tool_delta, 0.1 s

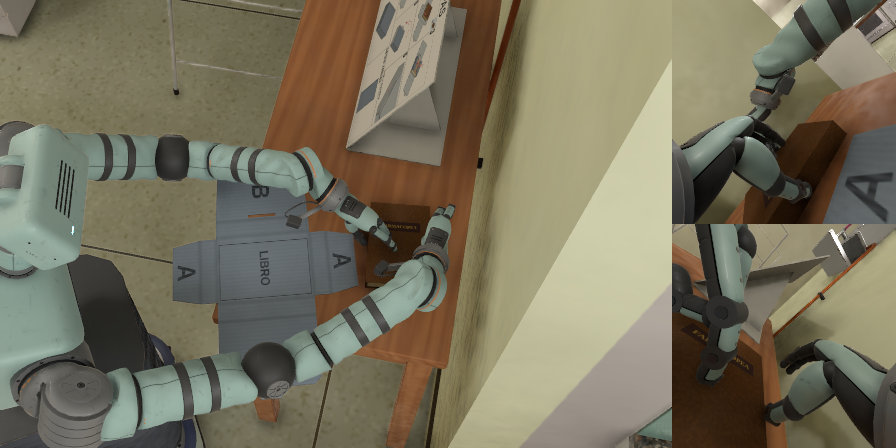R 201 1365 703, 18 88 43, 34 -47 81, 56, tips 11 6 105, 17 74 106, 4 74 105. L 86 1366 675, 41 88 -22, -77 47 42, 38, tips 13 -4 105, 12 -74 105, 5 -36 63. Base. Camera 2205, 0 89 47, 100 -1 0

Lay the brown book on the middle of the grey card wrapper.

R506495502500500500501t502499500i500500500m500500500 L494492503500500500499t500501500i500500500m500500500 B500500500
